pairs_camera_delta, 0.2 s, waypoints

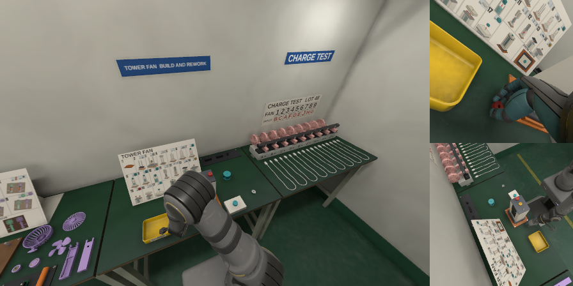R -151 398 735, 0 80 60, -2 -60 80, 14, tips 12 24 105, 20 47 106, 6 54 106. Base. Camera 776, 0 -80 -60

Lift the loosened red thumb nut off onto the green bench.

position x=+0 y=+0 z=+0 grip=+4 thumb thumb_x=+0 thumb_y=-2 thumb_z=+0 index index_x=+0 index_y=+2 index_z=+0 middle middle_x=+0 middle_y=+2 middle_z=+0 | base forward=+0 left=+0 turn_left=+0.0
